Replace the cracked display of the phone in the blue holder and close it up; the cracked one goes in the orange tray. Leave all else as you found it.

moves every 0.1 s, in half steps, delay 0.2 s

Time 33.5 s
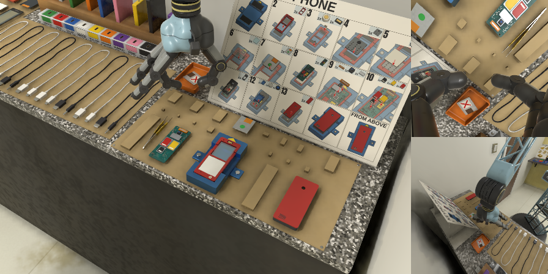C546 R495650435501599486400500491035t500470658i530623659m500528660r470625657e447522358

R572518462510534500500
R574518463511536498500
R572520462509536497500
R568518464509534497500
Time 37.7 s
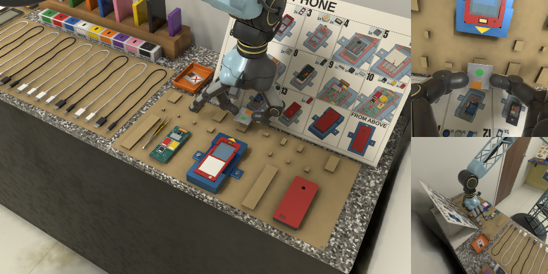C546 R523658421500600500410500544030t500472658i530615665m500525660r470616664e457530347

R469490440500502500500
R459494426
R456500419501504503500
R458502423
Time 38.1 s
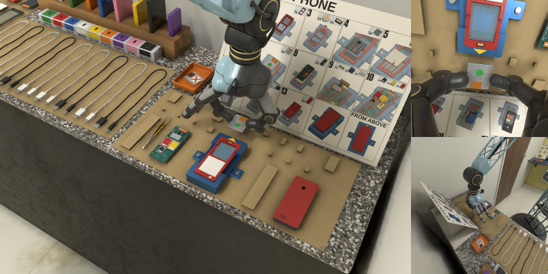C546 R517656410501600500411501545030t500472658i530615665m500525660r470616665e454520339

R471512444501502503500
R483520469
R494518488
hold
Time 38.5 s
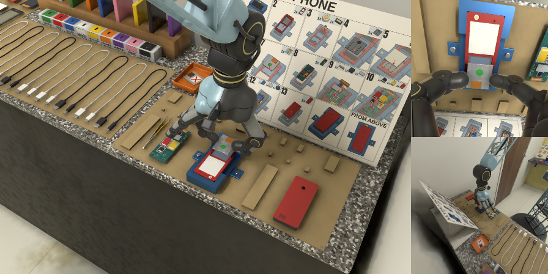C546 R511659398500600501411499546030t500472658i530615665m500525660r470616665e452514332

hold
hold
R500502500
R500506500
R500506500
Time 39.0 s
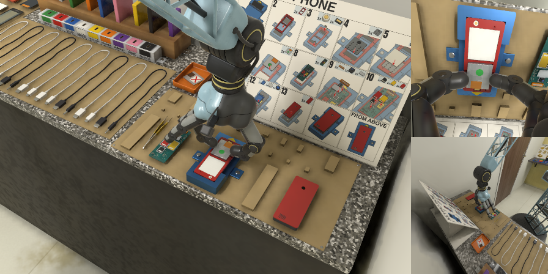C546 R511659397499600501411499546030t500472658i530615665m500525660r470616665e453515332

R500506500
hold
hold
Rr500503498
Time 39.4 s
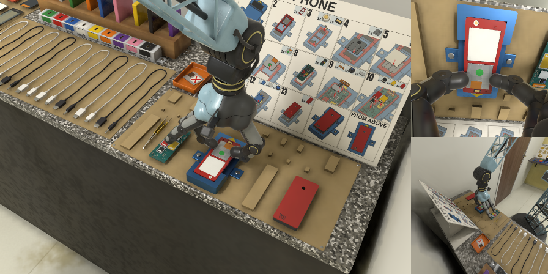C546 R511661397499600500411499546030t500472658i530615665m500525660r470616665e453515332

Rm500499500r500501499
Rt500499500m500501500r500499500
Rr500499501
Rt500498500m500502500
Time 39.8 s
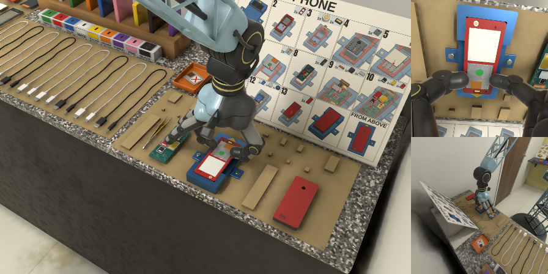C546 R511661397499600500411499546030t500472658i530615665m500525660r470617664e453515332

Rt500498500m500502500
Rt500498500m500502500
Rt500498500m500502500
hold
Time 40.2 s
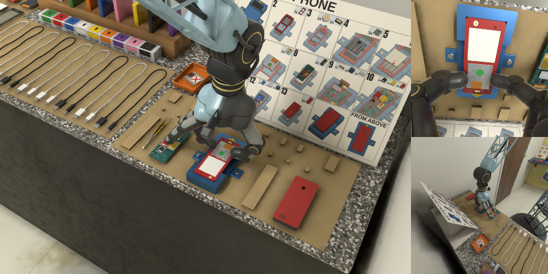C546 R511661397499600501411499546035t500469657i530615665m500528660r470616664e453516332

Rt500499500m500502500
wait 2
Rt500501500
R500498500t500502501i500510492m500499501r500509492
R498488499501504498500t500502500i500509493m500498500r500508493
R494476501499510497500t500505499i500503498m500492497r500505496
R472476510498510499500t500509497i500495504m500486494r500498501
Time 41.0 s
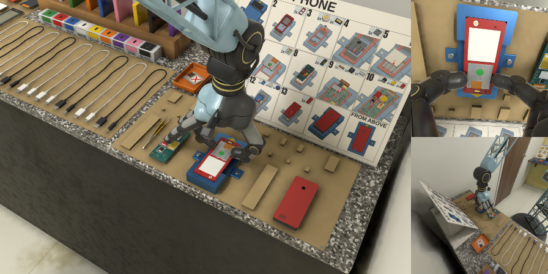C546 R511660397499600501412499547034t500470658i530622659m500528660r470620661e453515332

R446484521498506499500t500501500i500501499m500499500r500504497
R422494529t500498501i500504496m500505503
R411496531
R409498530t500497501
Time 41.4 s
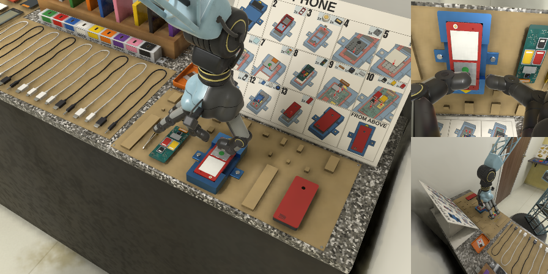C546 R501656401501600500414500552025t500474657i530622659m500522659r470622659e447508336

R417502528
R442512521
R468520512
R486516503
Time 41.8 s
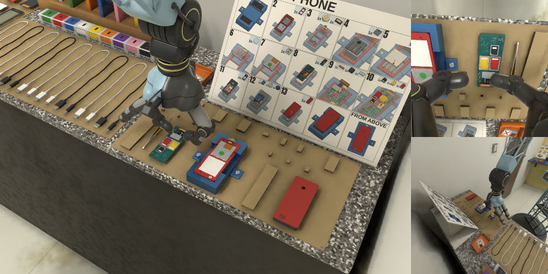C546 R484657407501600500414501551031t500471658i530625657m500526660r470624657e440503342

R496506499
R500500500
hold
R502500501500502500500
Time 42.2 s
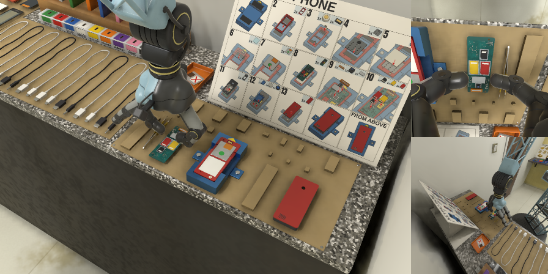C546 R482659407500600500414500551031t500471658i530625657m500526660r470624657e441504343

hold
R500504500
R501518498
R499524497
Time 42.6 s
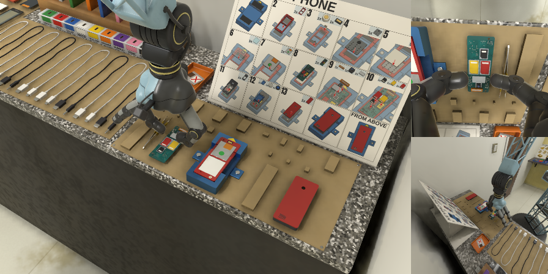C546 R482660407501600500415500552031t500471658i530625657m500526660r470624657e441504343

R498520499
R498510499
R500504500
hold
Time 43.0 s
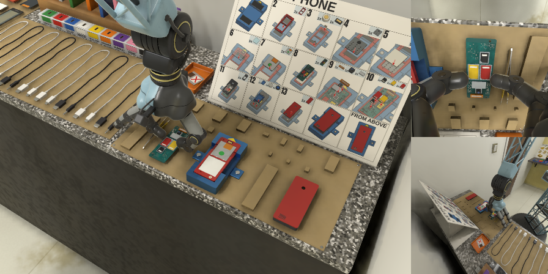C546 R482664407500600500415500552031t500471658i530625657m500526660r470624657e442506344

hold
Rt500504500m500498500
Rt500507500m500495500
hold
Rt500501499m500499499
Rt500501498i500496504m500496498r500496503
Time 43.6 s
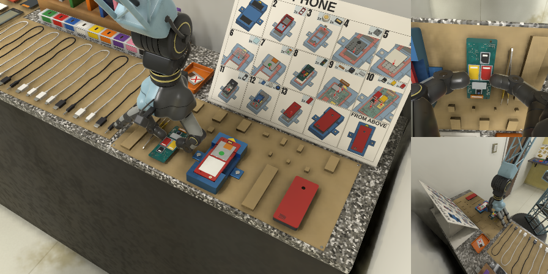C546 R482664407500600500415500552029t500474659i530625657m500526661r470624657e442506344

Ri500494505r500493506
Ri500493506r500492506
Ri500494505r500493505
R501498498i500493505m500497499r500493505
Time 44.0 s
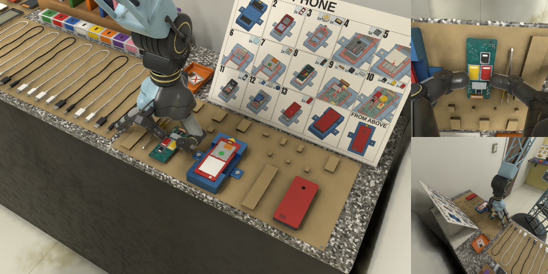C546 R482664407500600500415500552029t500473658i530619661m500525660r470618662e442506344

R501494498
R500488500
R500482500i500497502r500498502
R500476500
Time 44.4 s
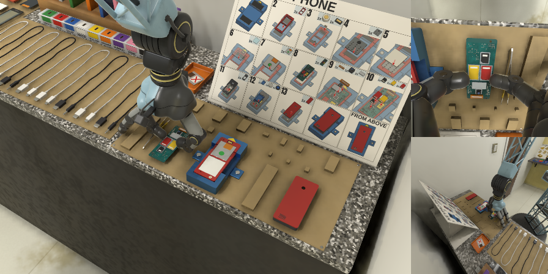C546 R482663407500600500415500552029t500473658i530612666m500525660r470612667e442505344

R500472500
R500480500
hold
hold
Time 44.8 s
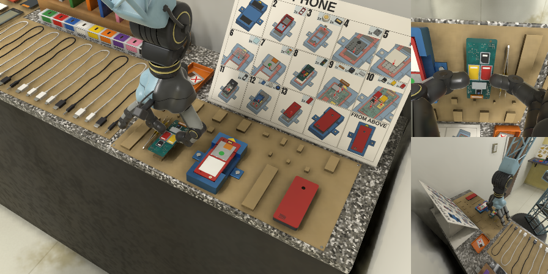C546 R482658407501600500415501552029t500473658i530611668m500525660r470611668e440503342

R515496493
R530492484
R547494474
R555498470
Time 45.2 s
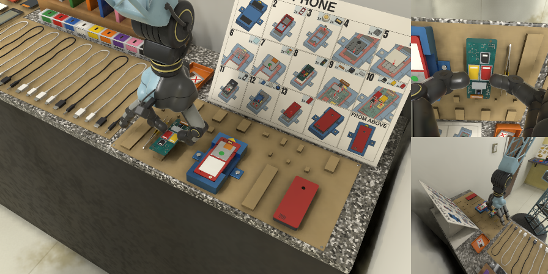C546 R485657406501600500415501552029t500473658i530611668m500525660r470611668e441503341

R560500469
R561500467
R563500465
R559502468
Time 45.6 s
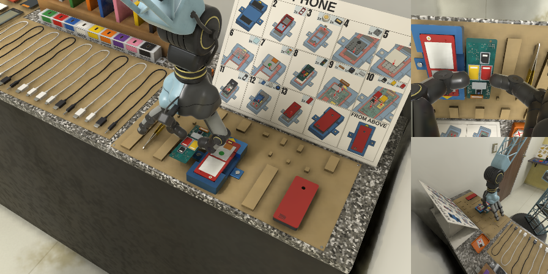C546 R498657399500600500415500552029t500473658i530611668m500525660r470611668e446506335

R547504474500500500500
R533508484
R516506491
hold
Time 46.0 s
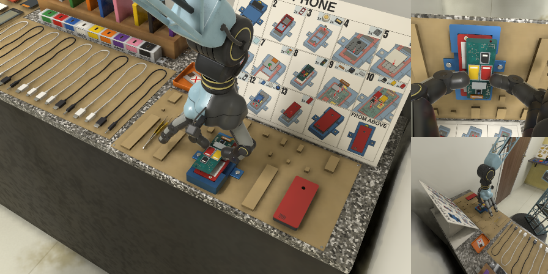C546 R508658394500600500415500552029t500473658i530611668m500525660r470611668e450511331

R500498500
hold
hold
hold
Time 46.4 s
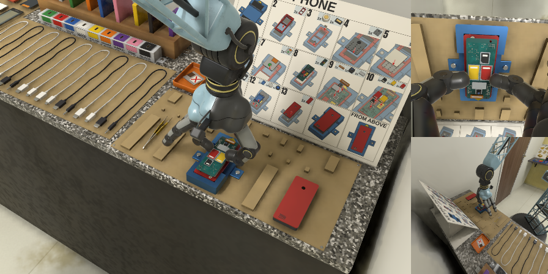C546 R509658393500600500415500552029t500473658i530611668m500525660r470611668e450511331

R500504500
R500508500502498501500
R500508500
R500506500
hold
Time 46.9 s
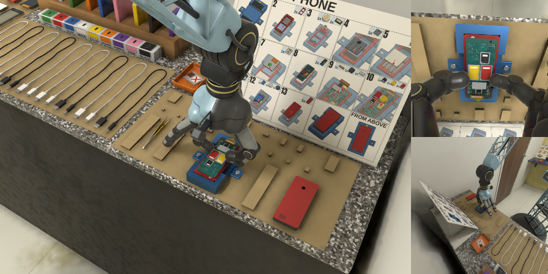C546 R509659393500600500414500552029t500473658i530611668m500525660r470611668e451512331

hold
hold
Rm500498499
Rt500501500m500499500
Rt500499500m500501500
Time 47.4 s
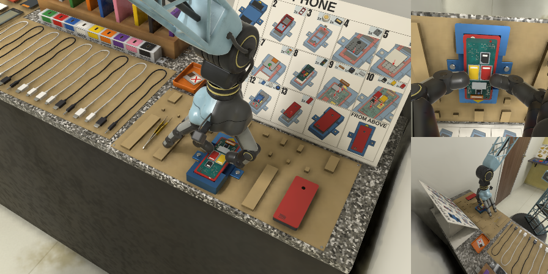C546 R509660393500600501414499551029t500473658i530611668m500525660r470611668e451512330

hold
Rt500498500m500502500
Rt500498500
Rt500496500m500504500
Rt500491501i500505497m500508500r500505497
Rt500489501i500509493m500510500r500509493
Rt500493500i500510492m500506500r500510492
Rt500498500i500508493m500501500r500508493
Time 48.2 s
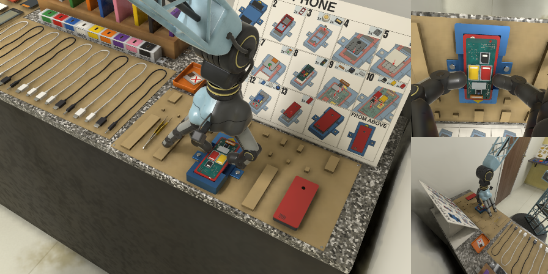C546 R509660393500600501414499551044t500465658i530615665m500533660r470615665e451512330

Ri500506495r500506495
Rt500501500
Ri500502498r500502498
hold
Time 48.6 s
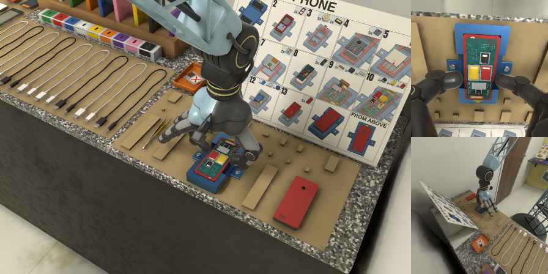C546 R509660393500600501414499551047t500463658i530624657m500534660r470624658e451512330

hold
R498486499
R503472495498502499500i500501500
R526470479
R553480459
R574494442
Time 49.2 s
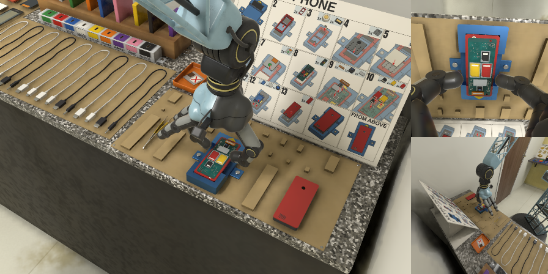C546 R510655392500600500415500552047t500463658i530626656m500534660r470624657e450510329

R583498433
R585500432
R585502432
R583502433501500498500
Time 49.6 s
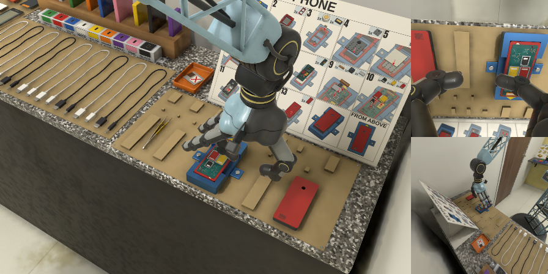C546 R527654379500600500415500552047t500463658i530625657m500534660r470624657e456516320

R576502438
R555512455
R531520475
R511516491
